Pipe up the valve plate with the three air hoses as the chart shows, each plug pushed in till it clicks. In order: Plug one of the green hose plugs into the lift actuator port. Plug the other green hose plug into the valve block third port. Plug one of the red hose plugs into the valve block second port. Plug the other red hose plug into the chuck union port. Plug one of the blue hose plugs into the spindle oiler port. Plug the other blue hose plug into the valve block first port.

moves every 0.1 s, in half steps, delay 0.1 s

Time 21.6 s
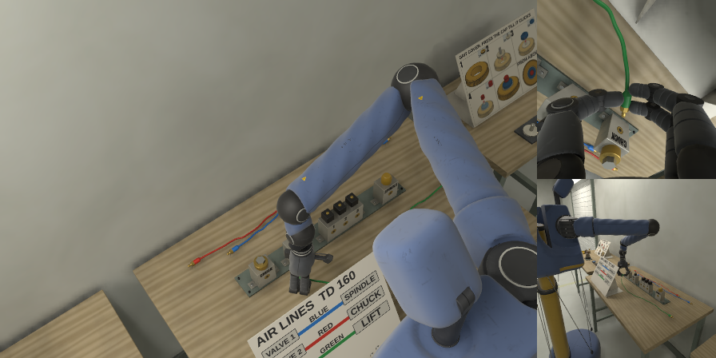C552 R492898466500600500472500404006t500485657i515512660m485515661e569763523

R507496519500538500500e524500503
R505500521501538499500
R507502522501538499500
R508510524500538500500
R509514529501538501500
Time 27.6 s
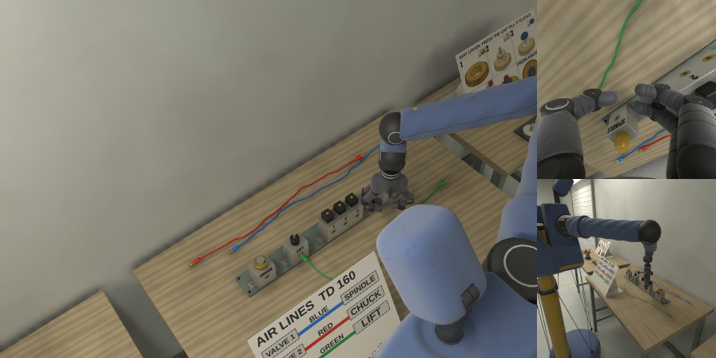C552 R565893527500600502402500519022t500477658i515521660m485522660e663760507

R602500549501534499500e571506457
R598504556501536499500e560506460
R594506560501536499500e552506463
R589510562500536500500e542504471
R583514564500536500500
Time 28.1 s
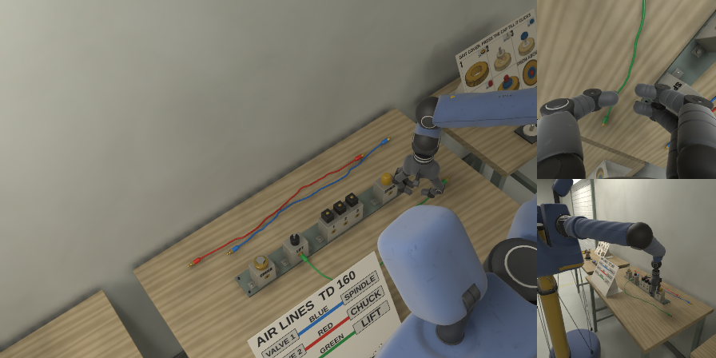C552 R588894540501600502411500546022t500477658i515521660m485522660e677761499

R580524567500532500500
R575534566500526500500
R567550560500516500500
R554560554501506501500
R536560543501502501500
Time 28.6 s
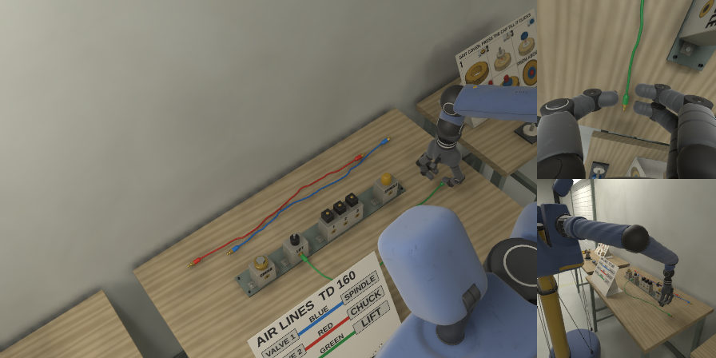C552 R610904559501600500426501567022t500477658i515521660m485522660e680765496

R524550533e471514523
R509528517e479504514
R502506504
hold
hold
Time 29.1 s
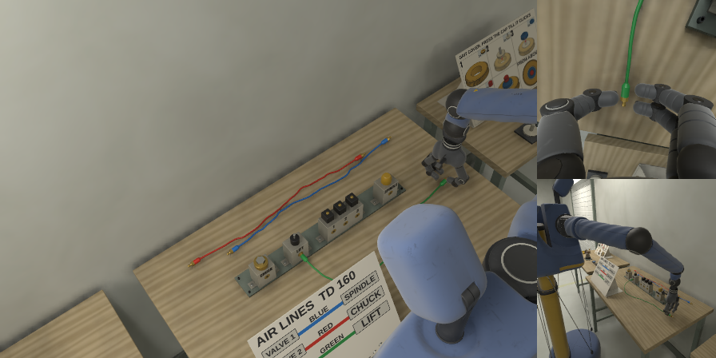C552 R615914565500600500426500568022t500477658i515521660m485522660e677766498

hold
hold
R498500496
R497504494
R495506493
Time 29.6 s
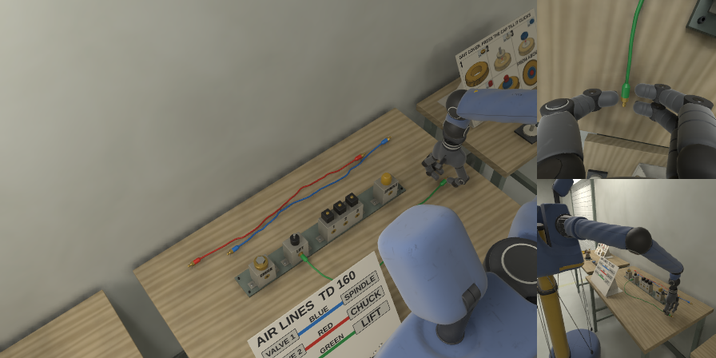C552 R615914565500600500426500568022t500477658i515521660m485522660e677766498

R497506494
R498508496
R500508497
R500508497
R500508497
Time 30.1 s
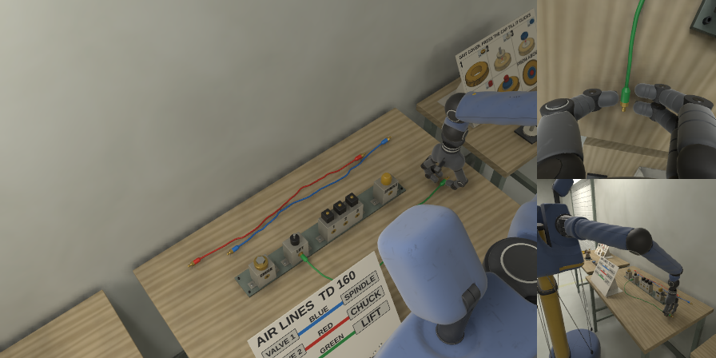C552 R614917565500600500426500568022t500477658i515521660m485522660e676767499

R498508496
R498508496
R500508497
R500508497
R500508497
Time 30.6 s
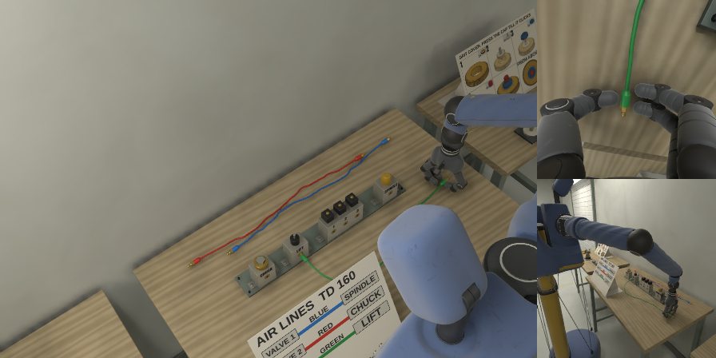C552 R614920565500600500426500568022t500477658i515521660m485522660e674768500

R500506497
R500496497t500500501i500501501
hold
hold
R501496496
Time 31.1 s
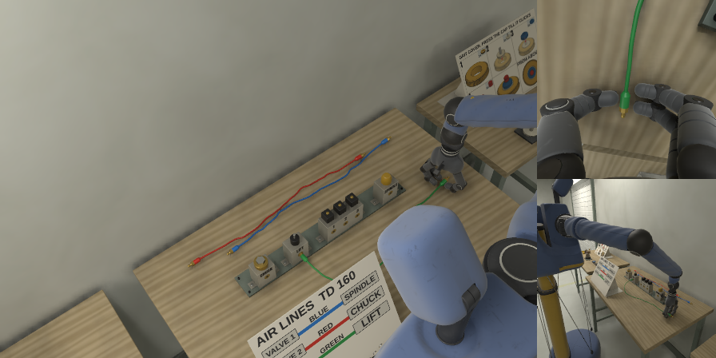C552 R614921565500600500426500568022t500477659i515521660m485522660e674769500

hold
hold
R500498497t500505500i500495500m500495500
R500500497
Ri500495500m500495500
Rt500503500i500495500m500495500
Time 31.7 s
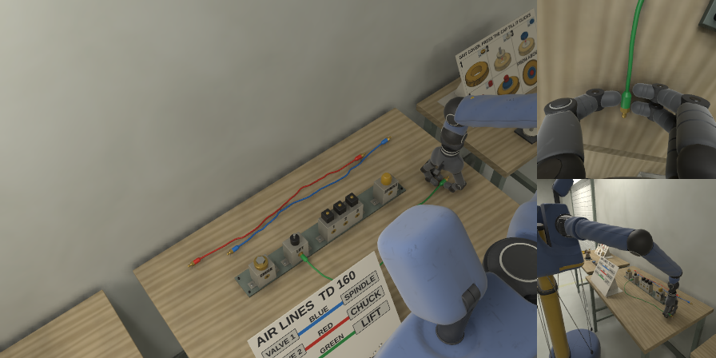C552 R614921565500600500426500568014t500481658i515517660m485518660e674768500

Rt500503500i500495500m500495500
Rt500498500i500495500m500501500
Ri500495500m500501500
Ri500495500
Ri500495500
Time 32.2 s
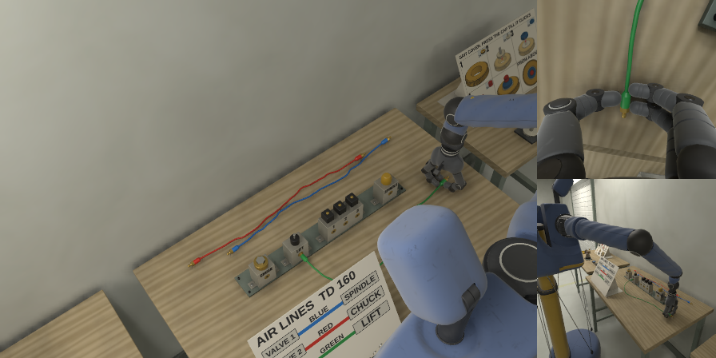C552 R614921565500600500426500568011t500480658i515511660m485516660e674769500

Ri500495500
Ri500498500
Rt500506498i500497498m500496498
Rt500510496i500494496m500493497
Rt500513493i500491494m500490495
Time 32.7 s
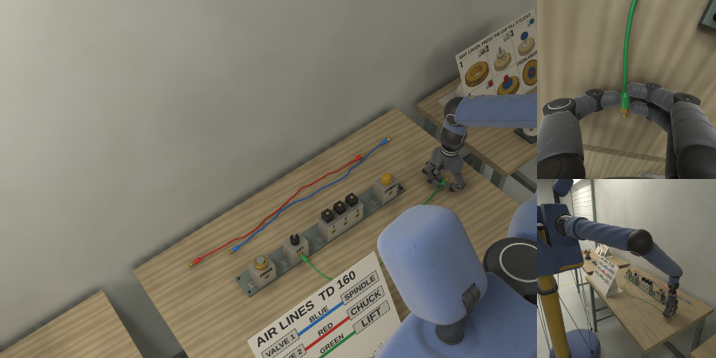C552 R614921565500600500426500568009t500481658i515509660m485515660e674769500

Rt500512494
Ri500490495
hold
hold
R503476494
R502450491
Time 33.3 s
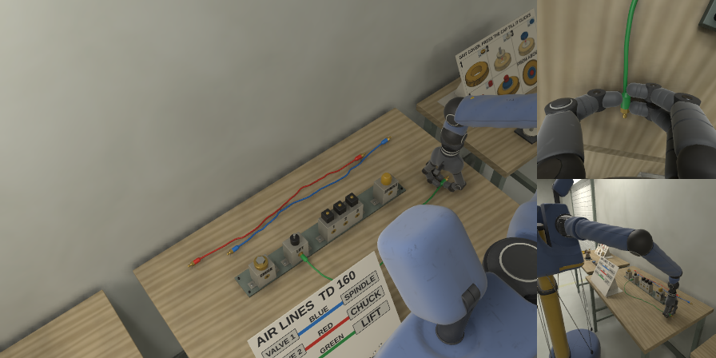C552 R614921565500600500426500568007t500483658i515509660m485515659e675768500

R492426488500492500500
R484414482500482500500
R473418476500472500500
R463428472500464500500
R456444465499462499500e496484504
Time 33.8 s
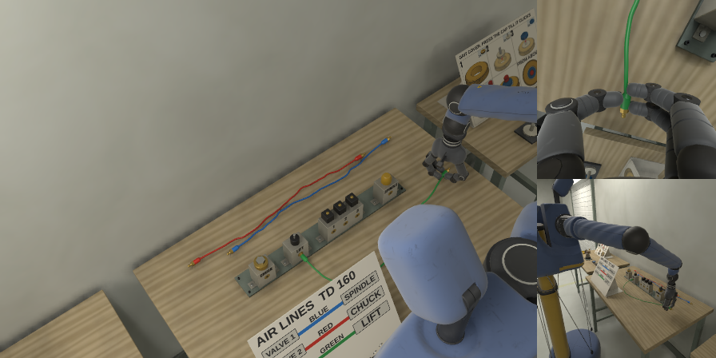C552 R611902561500600501417499556005t500484657i515509660m485514659e682764494

R451458461499462499500e488486513
R448472459499462499500
R451482459499462499500
R453488460500464500500
R453492460500464500500t500509496m500492497
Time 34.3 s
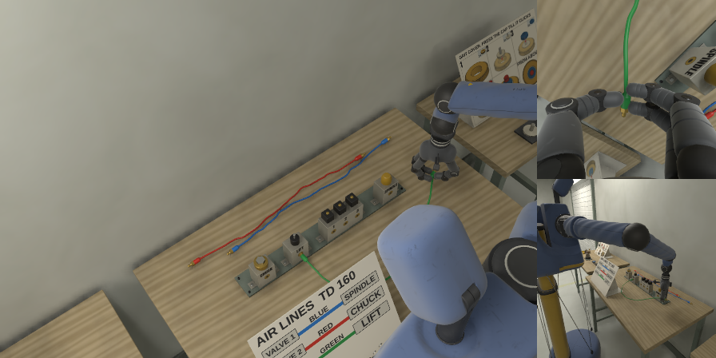C552 R598894551500600501403500524004t500484657i515509660m485513659e680761496

R451498459500462500500i500491495m500493497
R450502457500462500500t500507497i500492496m500494498
R448502456500464500500t500509496i500491495m500493497e473496521
R445502456500464500500t500508496i500491495e470494524
R443502456499462501500m500493497
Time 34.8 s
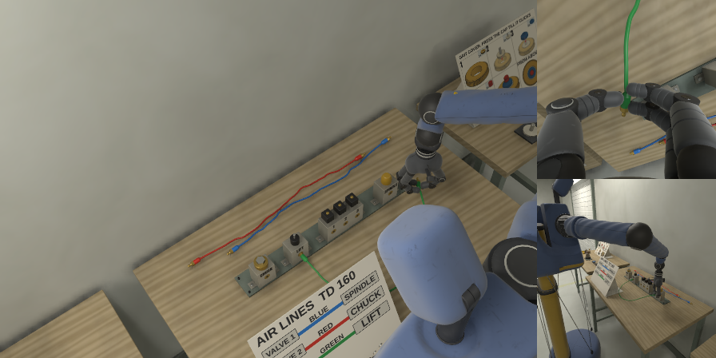C552 R585895541500600501400500491004t500484658i515509661m485513659e673760501

R445506453497462500500
R445504456500464500500
R447506457500464500500
R447506460500462500500i500491495e459500525
R444510460499464501500e453496528
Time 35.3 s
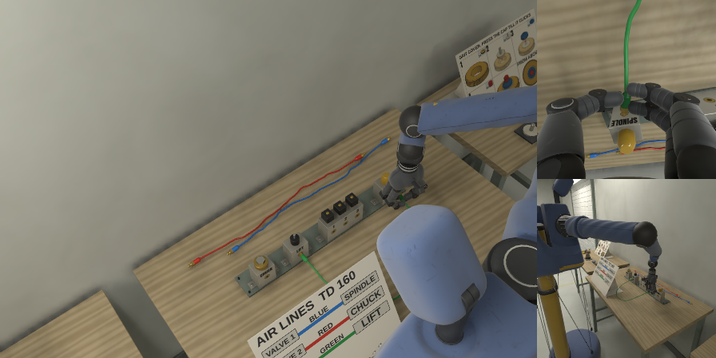C552 R571897530500600501409500458004t500484658i515509661m485513659e663761507

R431518457499468501500t500509496m500492497e441502533
R423526454500474500500t500508496m500493497
R423534460500486500500
R428538470500494500500i500491495
R444536479t500509496
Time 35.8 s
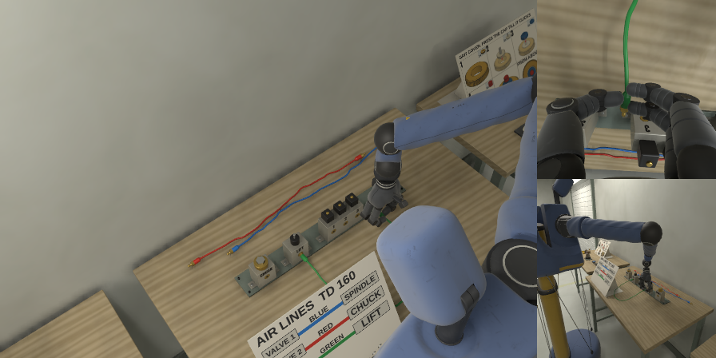C552 R555903521500600500421500439004t500484658i515509661m485513660e648763515

R458528484t500510495i500490494m500492496
R478514491t500511494i500489494m500491496
Rt500508496i500491495m500493497
R500496497
hold
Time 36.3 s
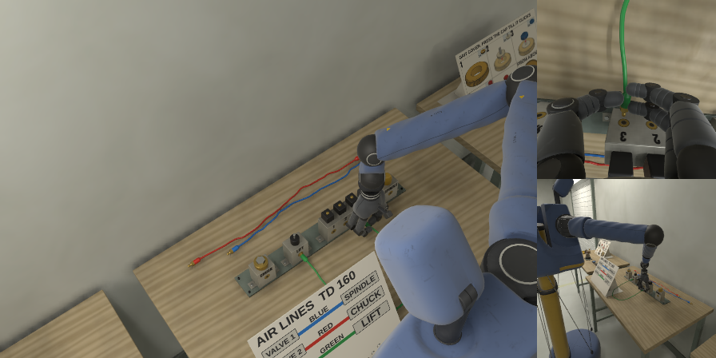C552 R545910518500600500421500439004t500484658i515509661m485513660e638767518

hold
R497498500504500504500
R494496503510498507500
R494496503512498508500t500509495m500492496
R494494503507498507500t500509496m500493497
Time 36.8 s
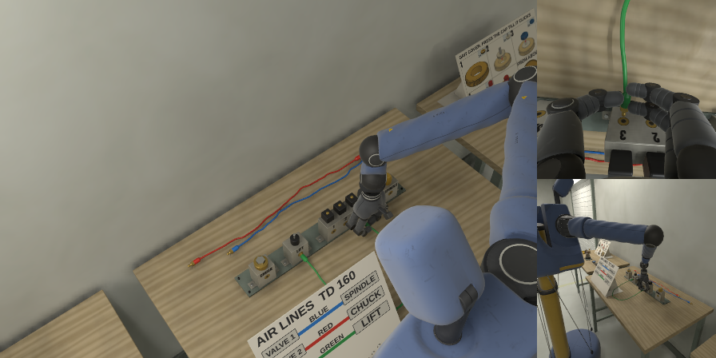C552 R545910519497600504422500438004t500484658i515509661m485513660e640767517

R494496503504500504500
R492496506
R490498508e494496503
R492496506
R492496506
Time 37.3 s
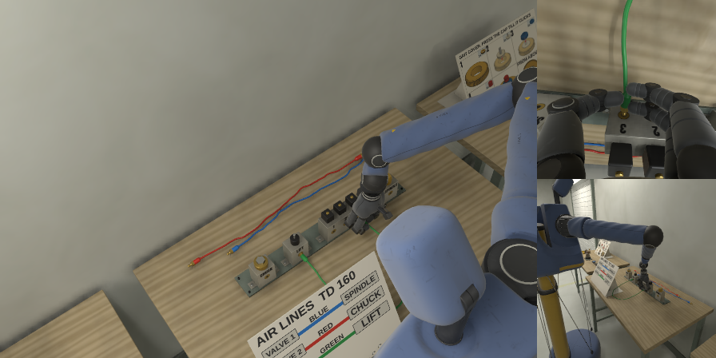C552 R543909521494600507422500438004t500485658i515509662m485513660e640766518

R492498509t500510495i500489494m500491496
R491498510t500511494i500488493m500491495
R491498510t500512493m500489495
R489496512500498500500i500487492
R488496513
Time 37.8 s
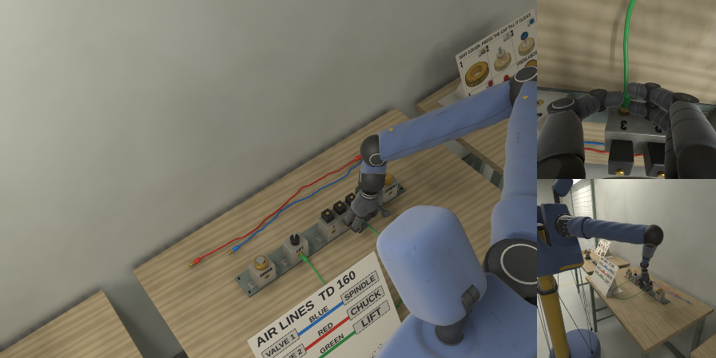C552 R542910522495600507422500438004t500485658i515509662m485513660e639767518

R487496515501496501500
R489496512
R489496512500498500500
hold
hold
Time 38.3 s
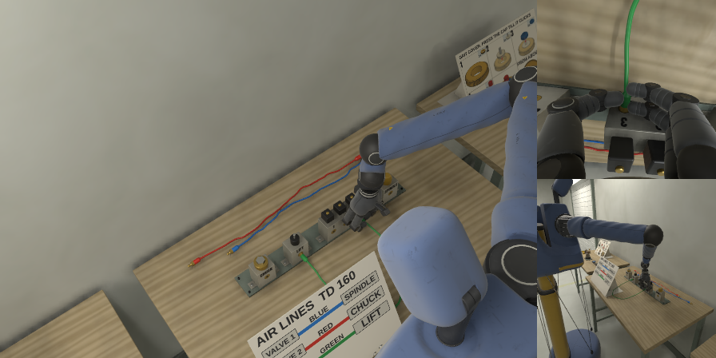C552 R541909523494600506423500436004t500485658i515509662m485513660e638767518

R492496509i500488493m500490495
R492496506t500508495i500494494m500494496
R494498503t500499499i500504498m500503499
R497498500t500493500i500512499m500508500
R500496497t500492502i500511499m500509501
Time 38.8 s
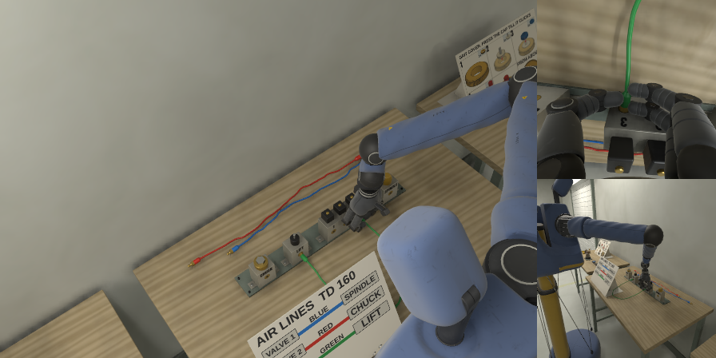C552 R541910523494600507423500436010t500482658i515514660m485515659e638767518

R501496493t500493502i500509500m500509501
R502496491t500497500i500504500
R504492490t500500499i500501500m500504500
R508474488m500499500
R511450485498504496500e510474498
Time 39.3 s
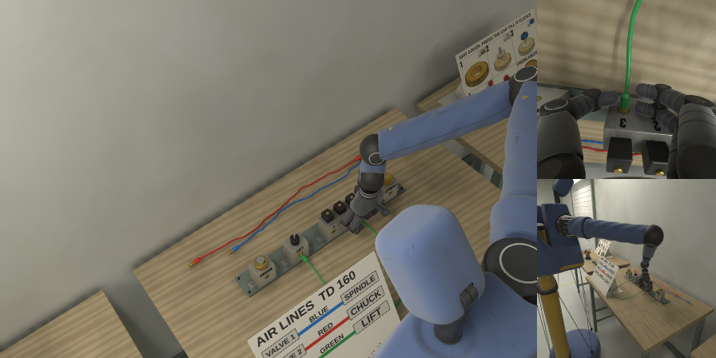C552 R542908522494600506423500436024t500476658i515522660m485524660e640766518

R512426489494514492500e503464500
R510412495491524489500
R509408508491532489500
R508414521494538492500e504462498
R505426539497540494500
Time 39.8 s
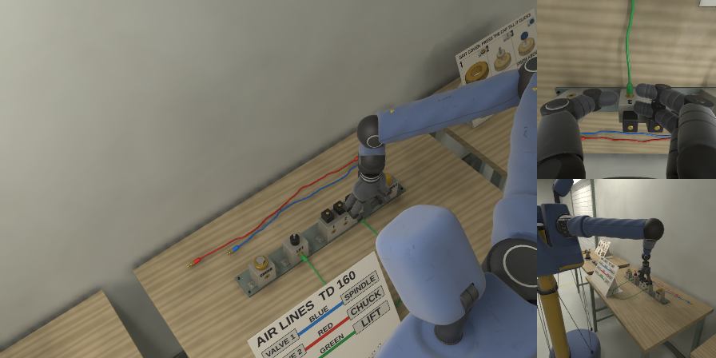C552 R545889522501600502413501451023t500477658i515522660m485522660e642758517

R504442555500540494500
R503462565500538494500
R501478568501538496500
R499488572501538496500
R498494577501538496500e472498510
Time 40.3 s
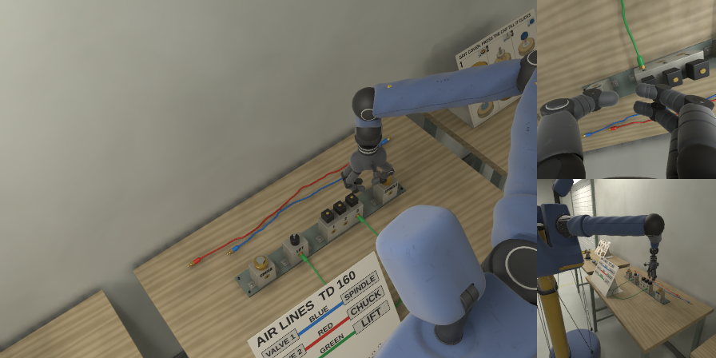C552 R546879540505600500401505488023t500477658i515522660m485522660e639753518

R497498581501540496500e465498512
R499500585501538496500e462502512
R499502588501538496500e455506514
R499500585501538496500e450498514
R497500581501538496500e441488514
